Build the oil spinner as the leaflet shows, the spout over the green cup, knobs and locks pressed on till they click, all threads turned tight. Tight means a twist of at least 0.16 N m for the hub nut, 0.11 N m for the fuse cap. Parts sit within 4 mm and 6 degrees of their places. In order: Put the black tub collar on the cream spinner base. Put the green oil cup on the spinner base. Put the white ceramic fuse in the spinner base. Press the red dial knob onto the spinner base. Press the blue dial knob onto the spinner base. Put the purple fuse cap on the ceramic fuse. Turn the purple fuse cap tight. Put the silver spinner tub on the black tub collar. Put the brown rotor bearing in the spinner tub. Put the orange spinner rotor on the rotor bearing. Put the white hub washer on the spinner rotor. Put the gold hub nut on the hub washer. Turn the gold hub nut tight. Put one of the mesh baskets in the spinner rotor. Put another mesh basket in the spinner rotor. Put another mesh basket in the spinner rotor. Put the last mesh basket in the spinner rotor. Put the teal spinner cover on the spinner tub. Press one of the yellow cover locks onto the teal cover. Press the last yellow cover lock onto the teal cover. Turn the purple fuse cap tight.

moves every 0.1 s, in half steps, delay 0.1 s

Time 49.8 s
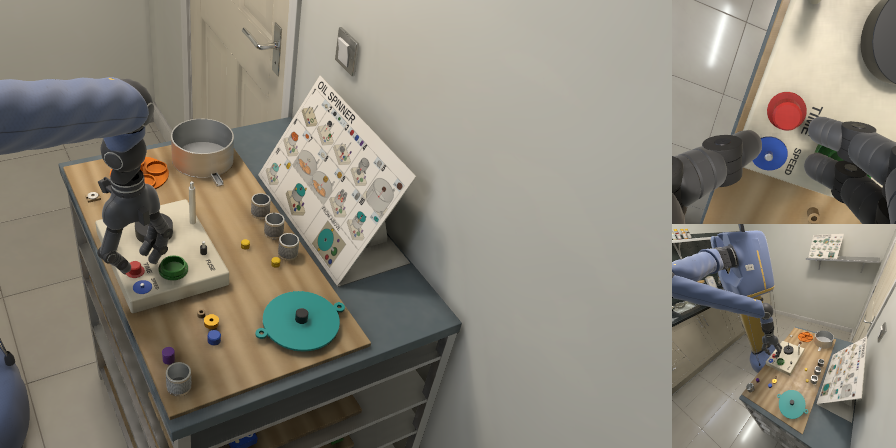C542 R430765504502600501570498571034t500472676i515528677m485527678e396628414

R590504433498532499500e492504487
R592510432498530499500
R591514436500530500500
R581518441500532500500
R570516448498530499500e509520511
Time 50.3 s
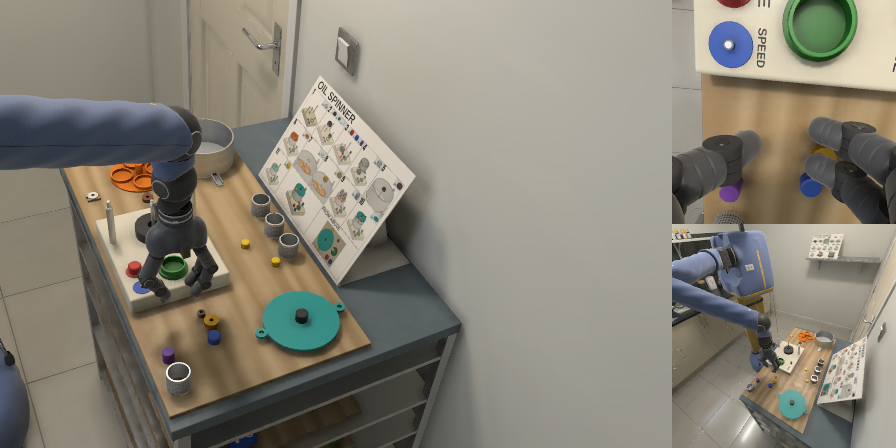C542 R454767487500600501588500548034t500472676i515528678m485527678e395629412

R556514458498528499500e510518514
R542514470499524497500e509518511
R523512480499516497500
R512508489
hold
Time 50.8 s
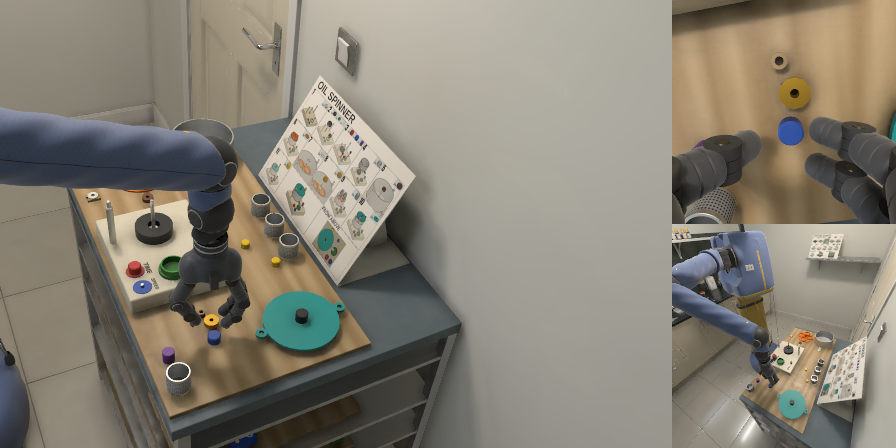C542 R469772476500600500597500526034t500472676i515528678m485527678e396633414

R500498500
hold
hold
R497506501
R497518501
R497532501
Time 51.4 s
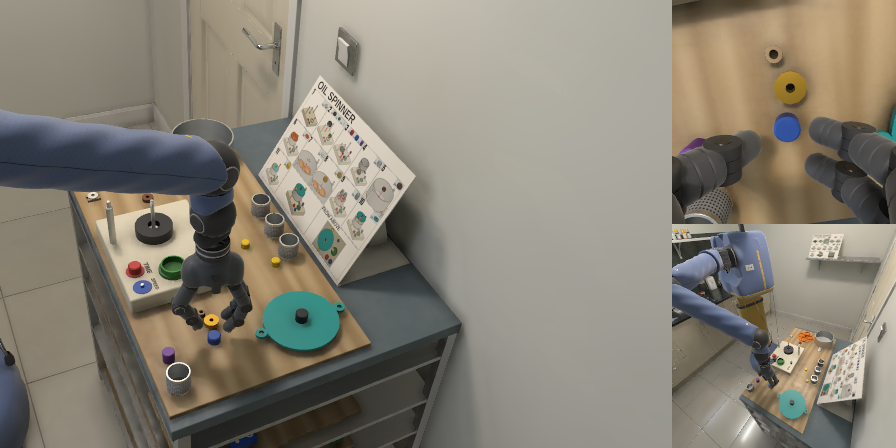C542 R470773475500600500597500526034t500472676i515528678m485527678e397634414

R499540504
R499532502
R499518502
R497506503
hold
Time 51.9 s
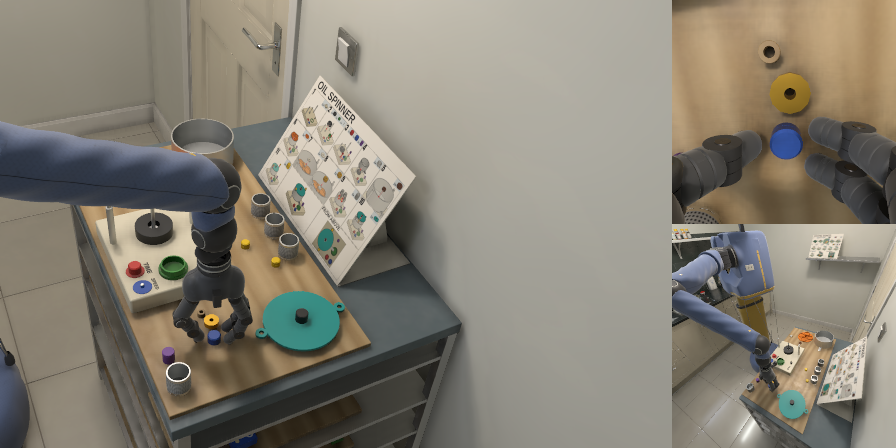C542 R470782475500600500597500526034t500471676i515528678m485527678e398639416

hold
R497496501
Rt500503500i500497500m500496500
Rt500504500i500496500
Rm500496500
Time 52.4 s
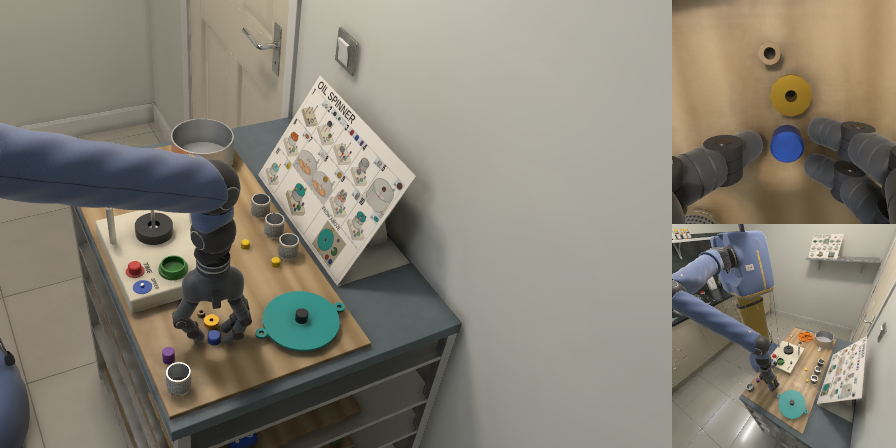C542 R470782475500600500597500526031t500473676i515526677m485526678e398640416

Rt500504500i500496500m500496500
Rt500504500m500496500
Rt500504500i500496500m500496500
Rt500504500i500496500m500496500
Rt500504500m500496500
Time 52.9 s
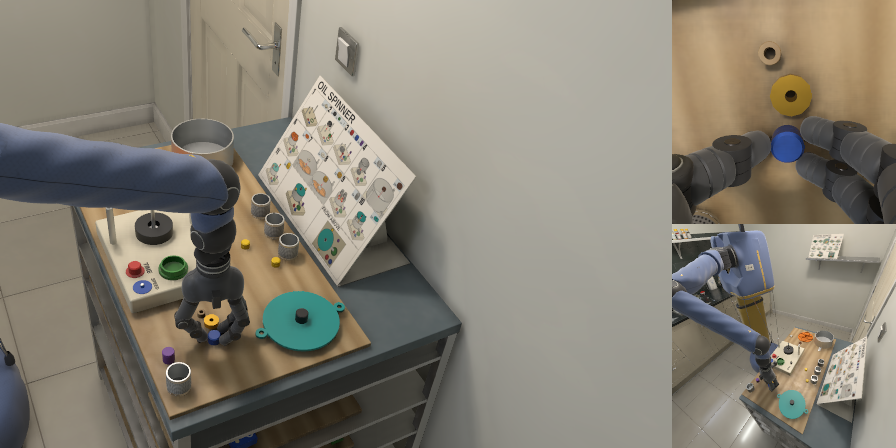C542 R470782475500600500597500526019t500479676i515521677m485520678e398640416

Rt500499500i500496500m500501500
Rm500501500
Rt500504499i500499500m500497499
Rt500510497i500497499m500492498
R497494501
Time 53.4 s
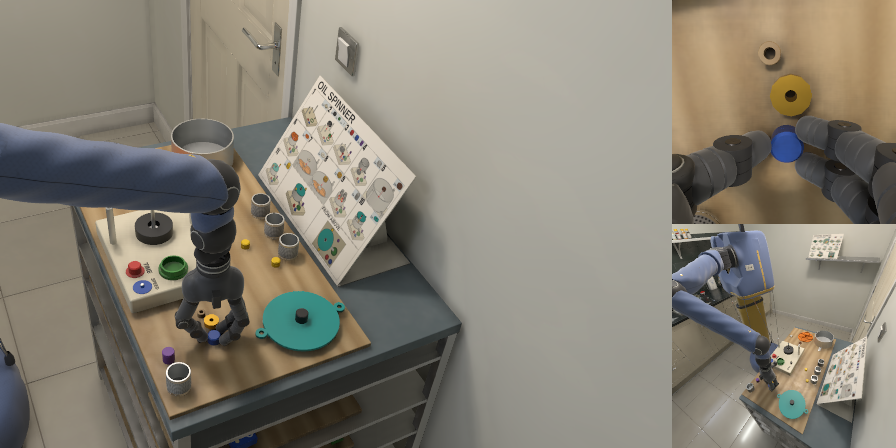C542 R470782475500600500597500526017t500480676i515518678m485519678e398640416

R497486501t500509497i500495498m500492498
R494474504t500509496i500494497m500492497
R481464513500494500500t500510497i500493498m500491497
R463456523500486500500
R437452536500476500500
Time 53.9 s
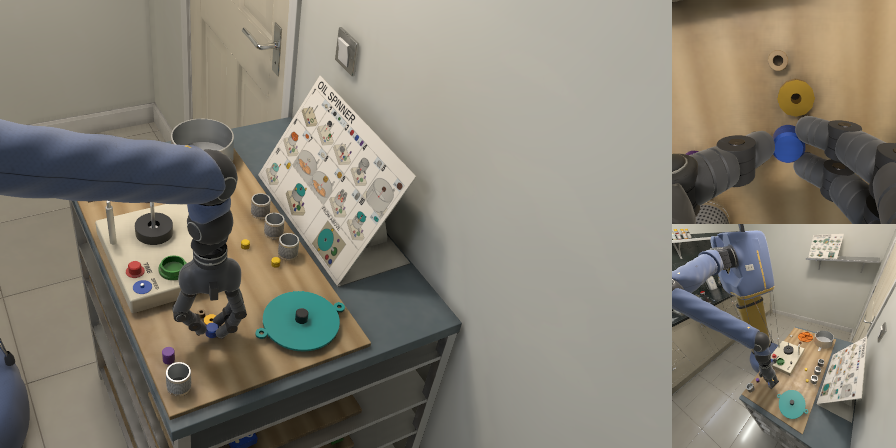C542 R467777477500600500596500529015t500481676i515518678m485519678e397637414

R418452549500470500500t500510496i500493497m500490497
R406460555499470502500t500511495i500492497e495472490
R402464558499470502500t500513495i500491497m500489496e497472495
R410472554499470502500t500514494i500491496m500488495e499482497
R418482549499468502500
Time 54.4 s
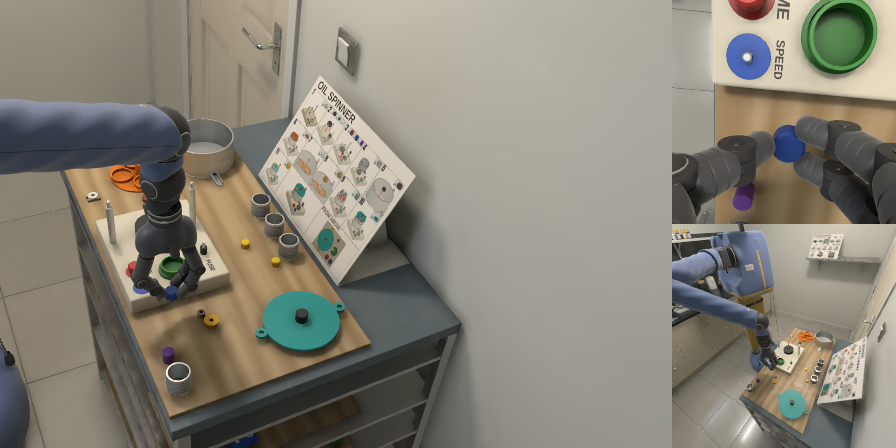C542 R445767490501600500585499553014t500482676i515518678m485519678e394629409

R434496539499470502500m500488496
R450506530501474503500i500491497
R469512517501484503500
R485512508t500511496i500492498m500489497
R494506504500498500500t500509497i500494498m500491497
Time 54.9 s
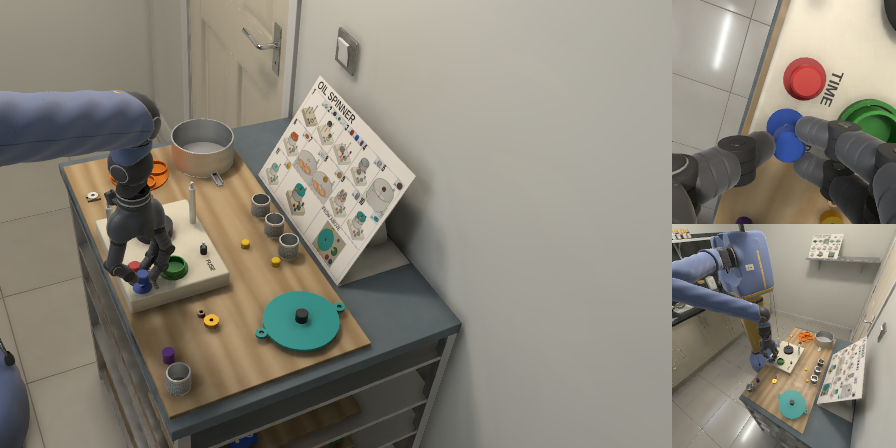C542 R432767497500600500571500570014t500482676i515518677m485519678e394629410

hold
hold
hold
R497500501498500499500
R497504501495500496500
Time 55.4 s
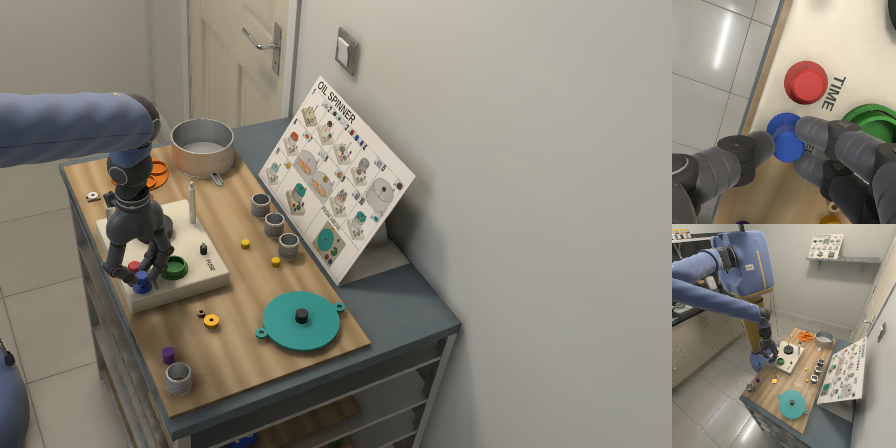C542 R431768498500600500571500570014t500481676i515518677m485519678e394630411

R497506501
R497506503
R497506501
R497506501
hold
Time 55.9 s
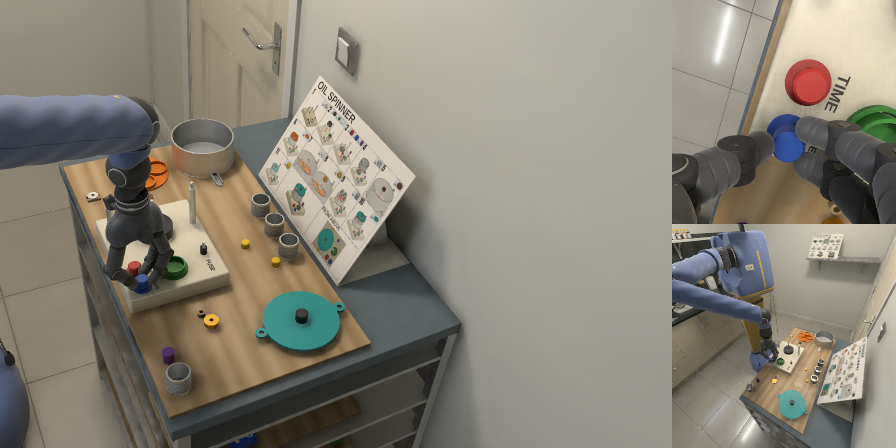C542 R431771497502600498571500570014t500481676i515518677m485519678e395631412

hold
hold
R497506503t500516493i500489496m500486494
R497514501t500524488i500482493m500479491
R497518501t500525487i500482492m500479491
R497522501t500528486i500479491m500477490
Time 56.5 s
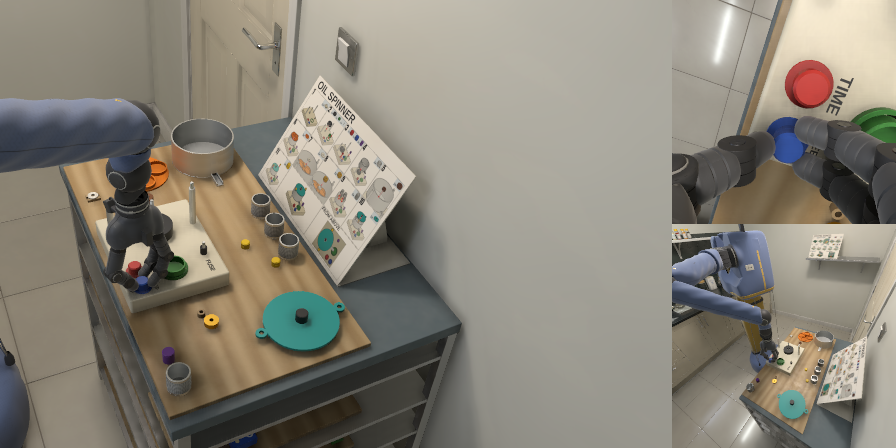C542 R431772497502600498571500570013t500482676i515517677m485518678e396632412

R497528501t500531483i500477490m500474489
R497532501t500534481i500475489m500472488
R497532501
hold
R496518499
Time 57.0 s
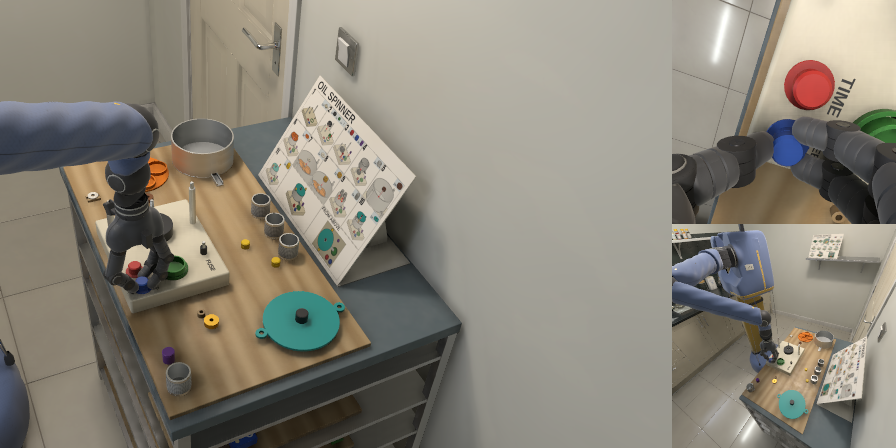C542 R432774498503600498571499570011t500482675i515515675m485516676e396634412

R496508499
R496500501
R496494501
R496492501
R497490501
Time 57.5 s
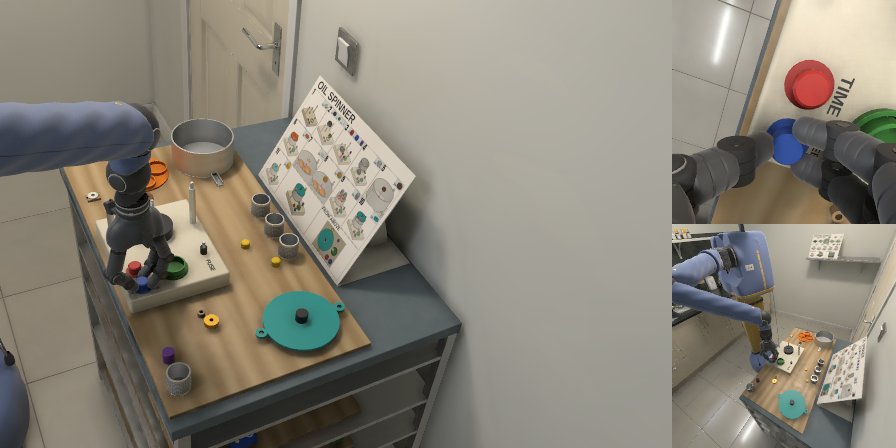C542 R432773498502600498571500570012t500482675i515516676m485516677e395634412

hold
hold
R496496501500500500500
hold
hold
hold
